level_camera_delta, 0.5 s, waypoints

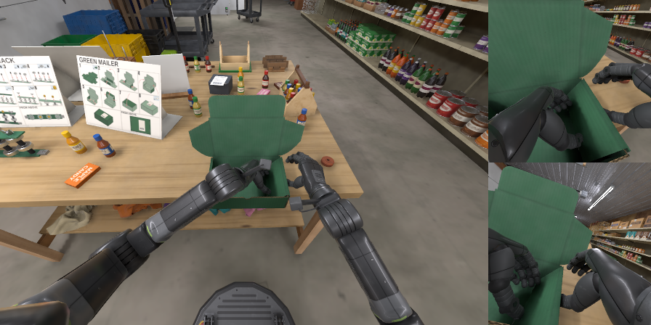R 147 460 374, -34 73 60, 14 -59 80, 52, tips 14 13 124, 21 80 125, 4 81 125, -12 81 122, -27 83 109. L 75 497 359, 59 81 3, 5 0 -100, 61, tips 15 -9 124, 21 -84 125, 4 -85 125, -12 -85 122, -27 -87 109. Base. Head 0 46. Camera 1380, 0 75 67, 100 0 0

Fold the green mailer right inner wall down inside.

R489498503505499488499t502500500i500501500m500501500r500501500l500500500 L523509500500498507499t499500501i500500500m500500500r500500500 B500500500
